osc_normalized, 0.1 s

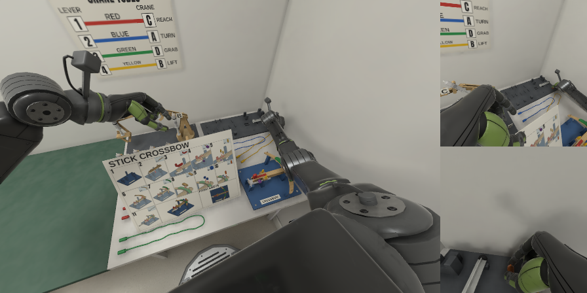R 608 -613 35, 57 -15 -81, -26 -97 0, 1, tips 15 36 124, 17 58 126, 7 44 70, -10 40 62, -21 40 56. L 451 -26 364, -23 -62 -75, -94 34 1, 19, tips 15 -23 124, 15 -71 126, 6 -43 74, -10 -40 66, -21 -39 60. Base. Head -24 49. Camera 96 -34 627, 60 -27 -75, -41 -91 0

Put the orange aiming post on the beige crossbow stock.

[0.000, 0.000, 0.000, 0.000, 0.000, 0.000, 1.00, 0.000, 0.000, 0.000, 0.000, 0.000, 0.000, 0.000, 0.000, -0.008, 0.000, 0.000, -0.007, 0.000, 0.000, 0.000, 0.000, 0.000, 0.000, 0.000, 0.000, 0.000, 0.60, 0.000, 0.000, 0.000, 0.000, 0.000, 0.000, 0.000, 0.000, 0.000, 0.000, 0.000, 0.000, 0.000, 0.000, 0.000, 0.000, 0.000, 0.000, 0.000, 0.000]
